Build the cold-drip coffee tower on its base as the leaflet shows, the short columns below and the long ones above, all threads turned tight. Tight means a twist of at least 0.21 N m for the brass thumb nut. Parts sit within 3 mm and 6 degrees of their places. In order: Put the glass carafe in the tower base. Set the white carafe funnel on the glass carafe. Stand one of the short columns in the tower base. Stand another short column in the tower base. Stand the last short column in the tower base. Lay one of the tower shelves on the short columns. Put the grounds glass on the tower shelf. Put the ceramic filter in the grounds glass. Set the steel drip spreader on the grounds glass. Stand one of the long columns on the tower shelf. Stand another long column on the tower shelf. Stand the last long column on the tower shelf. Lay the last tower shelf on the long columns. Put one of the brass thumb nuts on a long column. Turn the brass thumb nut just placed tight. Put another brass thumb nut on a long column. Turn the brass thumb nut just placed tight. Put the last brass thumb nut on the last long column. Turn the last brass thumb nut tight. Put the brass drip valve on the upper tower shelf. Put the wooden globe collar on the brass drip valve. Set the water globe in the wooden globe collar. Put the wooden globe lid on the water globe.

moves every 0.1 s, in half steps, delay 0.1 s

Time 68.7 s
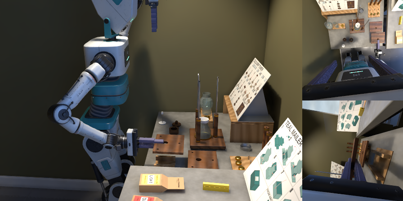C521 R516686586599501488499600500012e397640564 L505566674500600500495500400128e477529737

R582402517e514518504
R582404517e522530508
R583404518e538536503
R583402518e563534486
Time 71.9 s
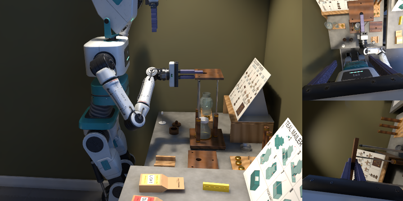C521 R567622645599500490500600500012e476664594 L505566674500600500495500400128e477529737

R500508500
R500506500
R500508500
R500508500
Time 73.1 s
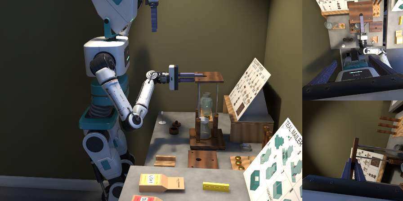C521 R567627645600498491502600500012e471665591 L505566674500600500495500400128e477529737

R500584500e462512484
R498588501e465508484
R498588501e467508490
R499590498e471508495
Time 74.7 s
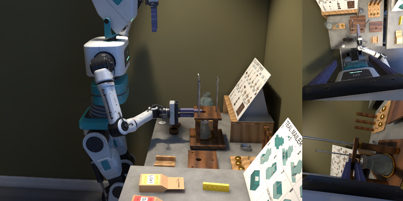C521 R567677645600500491500600500012e457670589 L505566674500600500495500400128e477529737

hold
hold
R500498500
hold
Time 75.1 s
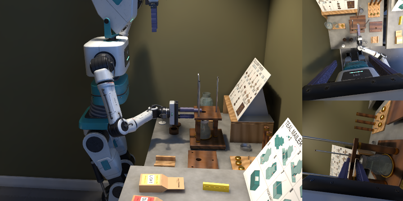C521 R566677645600500491499600500023e457670589 L505566674500600500495500400128e477529737

hold
hold
R472500504
R444500506
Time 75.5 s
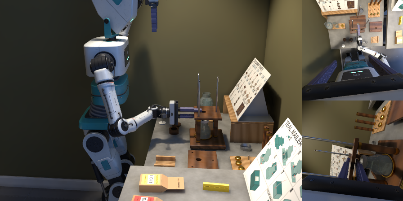C521 R564677645600500491499600499023e456670589 L505566674500600500495500400128e477529737

R429500510
R434494516499500498500
R457486536492496499500e489506509
R485478558483490501500e514504514
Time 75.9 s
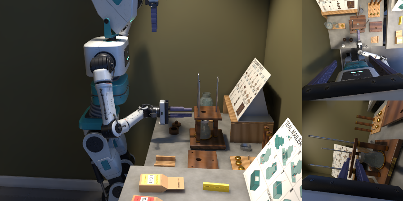C521 R551675650600500492499600497023e449672588 L505566674500600500495500400128e477529737

R503472569468480502500
R510472574454468503500
R511474573448464502500
R512476570447464504500
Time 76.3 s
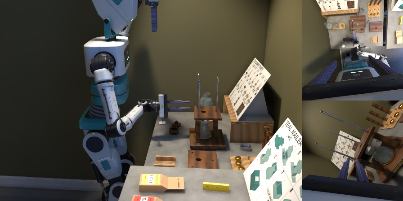C521 R553669665599503512501594467023e457670588 L505566674500600500495500400128e477529737

R514482570447462504500
R519486569447462504500e579462484
R525494567447464504500e589454491
R528498565445464505540
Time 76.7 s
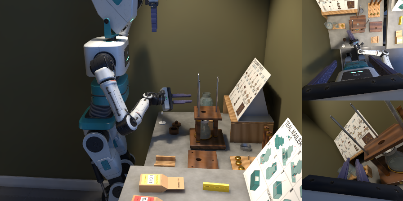C521 R557666680593515535513574434023e473662585 L505566674500600500495500400128e477529737

R531504562445462505540
R534506560447462504540
R538512554447464504540
R538516552445464505527
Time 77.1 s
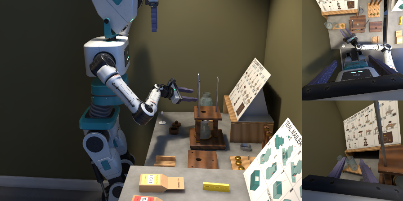C521 R564668693581534548532543416076e493647587 L505566674500600500495500400128e477529737

R540520550447462506500
R540522545447464506500
R541522542451468506500
R541520539458472505500
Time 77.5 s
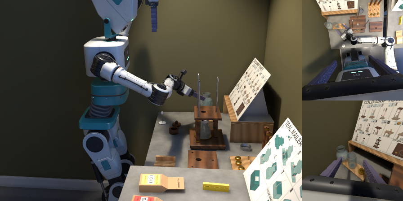C521 R574672703566557549553510416084e510626598 L505566674500600500495500400128e477529737

R539516533472480504500
R531512526486490501500
R517506515
hold
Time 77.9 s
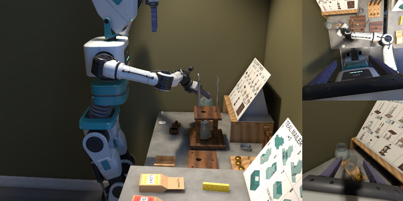C521 R580675709561564547561500421084e514618608 L505566674500600500495500400128e477529737

hold
hold
R500502500
hold
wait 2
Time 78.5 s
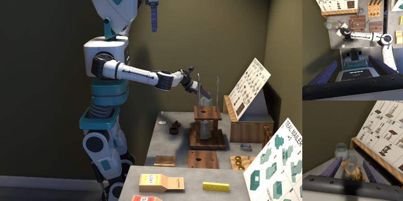C521 R580675709561564547561500421084e514619608 L505566674500600500495500400128e477529737

R509516508
R520530515
R522536518498498501500
R522534518
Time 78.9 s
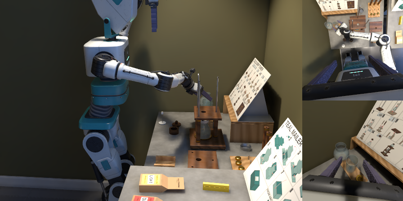C521 R584680712560564547561500421084e513621613 L505566674500600500495500400128e477529737

R521532517500500500500
R518530514
R509518508
R502504503
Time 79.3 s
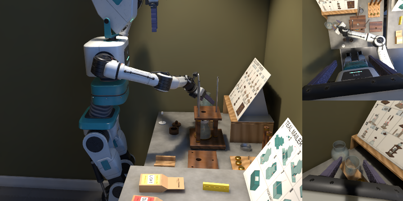C521 R587686715560565547561500421084e513623619 L505566674500600500495500400128e477529737

hold
R502498499500500500465
R500500500
hold
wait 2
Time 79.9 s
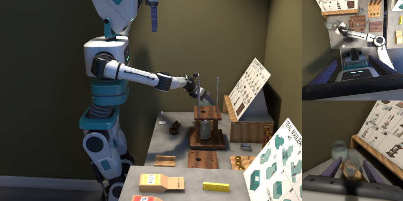C521 R587686715560564547561500421072e513623619 L505566674500600500495500400128e477529737

hold
hold
hold
R500472500
R499444498
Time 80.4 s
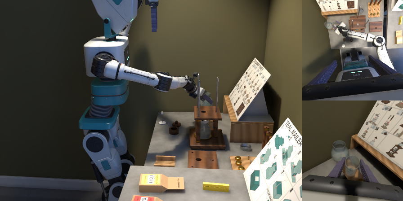C521 R587686715560565547561500421057e513622618 L505566674500600500495500400128e477529737

R492428493
R478430485500502500500
R454440465500508500500
R434454445500516500500
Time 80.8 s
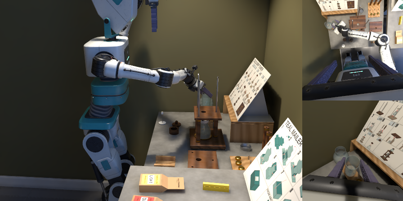C521 R584671712561565546560500420057e515615610 L505566674500600500495500400128e477529737

R421460432500524500500
R416458426500528500500
R418456419500530500500
R425458411500532500500
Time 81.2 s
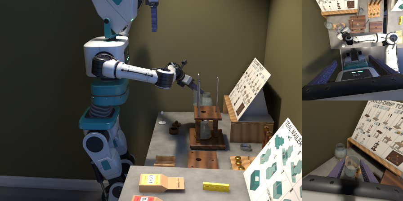C521 R566662697568564534545500411057e513613598 L505566674500600500495500400128e477529737

R436456403500534500500
R444456397500534500500
R452458390500532500500
R462458387500532500500
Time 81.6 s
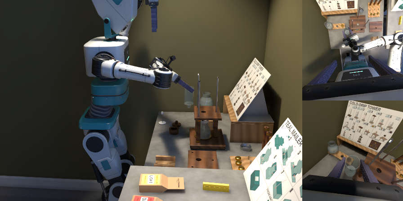C521 R552652676575564518523500403057e510609587 L505566674500600500495500400128e477529737

R471460388498528501500
R482464397498522501500
R511472417500514500500
R541482439
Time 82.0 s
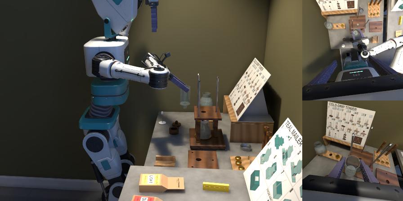C521 R547644653576565504506500400057e504605574 L505566674500600500495500400128e477529737

R564492465
R575500482
R577502491
R571504493
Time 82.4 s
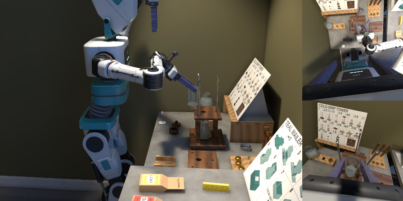C521 R561643646576565503504500400057e501604569 L505566674500600500495500400128e477529737

R555506495
R538510496
R519506498499500498500
R506502501
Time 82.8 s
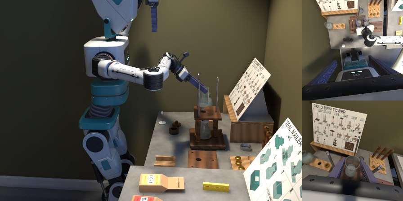C521 R572644645576565503504500400057e501605570 L505566674500600500495500400128e477529737

hold
hold
hold
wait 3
R497504500
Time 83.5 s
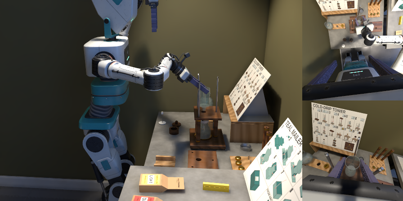C521 R572645645577564503504500400057e502605570 L505566674500600500495500400128e477529737

R497508500
R499510498
R500508500
R500510500
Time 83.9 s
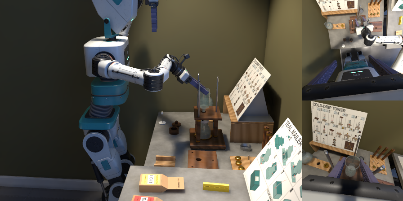C521 R572647645576564503504500400057e501606570 L505566674500600500495500400128e477529737

R500510500
R500510500
R500510500
R500512500
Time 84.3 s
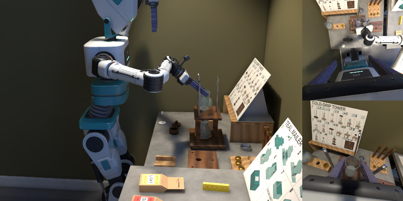C521 R572649645577564503504500400057e501608570 L505566674500600500495500400128e477529737

R500512500
R500510500
R500510500
R500510500
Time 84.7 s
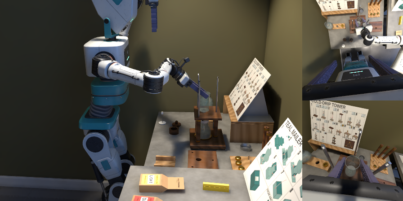C521 R572652645576564503504500400057e501609570 L505566674500600500495500400128e477529737

R500510500
R500510500
R500508500
hold
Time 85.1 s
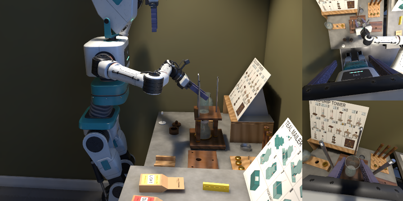C521 R572654645577564503504500400057e501610570 L505566674500600500495500400128e477529737

hold
R500502500500500500512
hold
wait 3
R500500500
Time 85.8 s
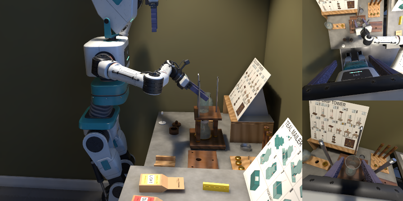C521 R572654645576564503504500400069e501610570 L505566674500600500495500400128e477529737

hold
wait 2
R484482500
R467464500
R448460502
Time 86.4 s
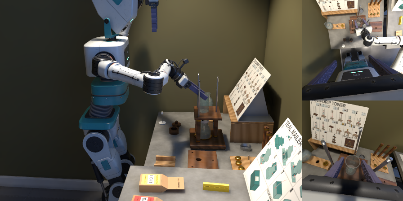C521 R568650645577564503504500400069e501608569 L505566674500600500495500400128e477529737

R434468506
R428478509
R431486509
R445492508
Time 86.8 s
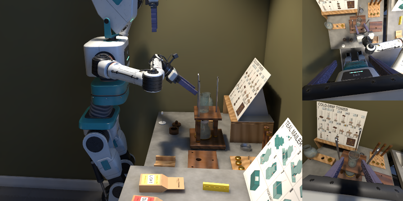C521 R553645646577564503504500400069e501607569 L505566674500600500495500400128e477529737

R462494507
R480498503
hold
R500500500
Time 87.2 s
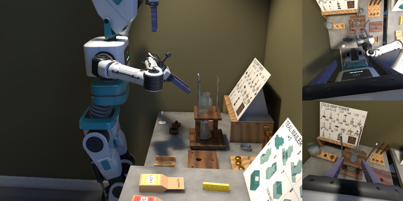C521 R548644647577564503504500400069e502606570 L505566674500600500495500400128e477529737

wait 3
B499500502
B498500506
B496500512
B495500518
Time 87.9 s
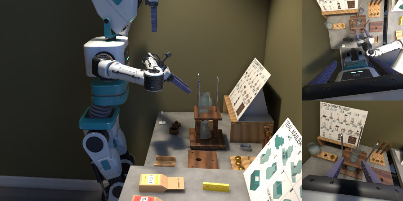C521 R548644649576564504505500400069e503606572 L504566675500600500497500400128e475529738

B493500524
R500500503 B491500530
B489499537
B487499543
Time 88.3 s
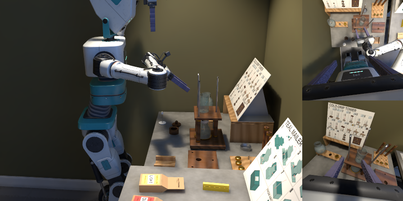C521 R546644659576564510513500401069e508606579 L501566681500600500505500400128e465529741

L498500501 B486499548
B484500552
B483500557
B482499562
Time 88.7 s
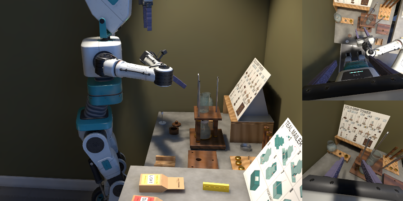C521 R541644676574564521528500404069e516606593 L493566691500600500520500402128e448529747

R498500501 B480498566
B479498570
B478499573
B478499576
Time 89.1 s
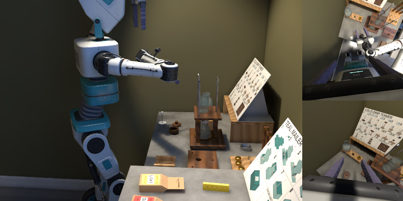C521 R530644699568564536547500412069e522606613 L479566703500600500539500408128e424529748

B477498579
R500500500 L500500500 B476498581
B475498583
B475498584
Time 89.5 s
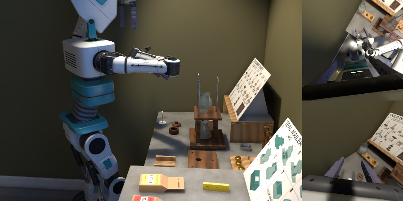C521 R511644722557564551567500426069e525606637 L461566714500600500560500420128e396529744

B475498585
B475498585
B475498584
B475498584
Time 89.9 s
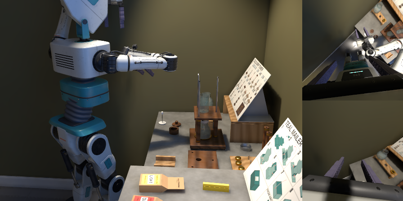C521 R486644741542564564584500445069e521606662 L439566720500600500579500438128e368529732

B476498583
B476498581
B477499578
B478499576
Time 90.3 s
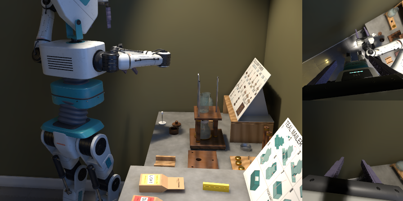C521 R457644752525564572595500468069e511606684 L417566721500600500592500460128e346529715

B478498574
B479498570
B480499566
B482499562
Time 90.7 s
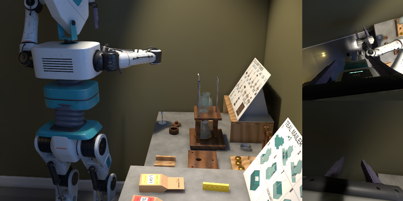C521 R431644756508564576599500489069e498606701 L399566716500600500598500481128e331529696

B483499558
B485499552
B486500547
R503500500 B488500542
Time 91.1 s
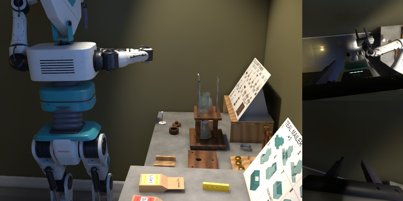C521 R410644754495564576600500506069e487606711 L385566710500600500600500498128e322529679

B489500537
B491500531
L503500500 B493500524
B494500518
